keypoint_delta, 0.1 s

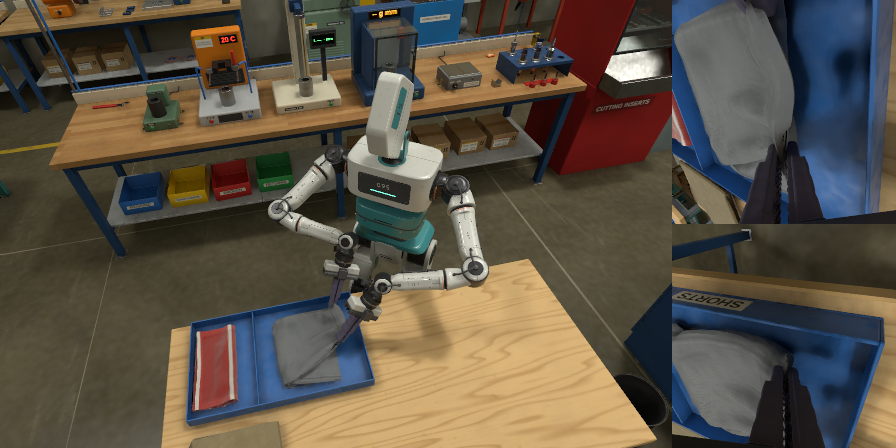R -71 1322 899, -26 83 -49, 95 32 3, 3. L -39 1321 756, -57 74 -35, 74 65 16, 7. Base. Camera 1386, -3 70 71, 100 4 0

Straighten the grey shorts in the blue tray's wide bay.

R515515501488494501479493499 L510511499490496503497501505 B500500500
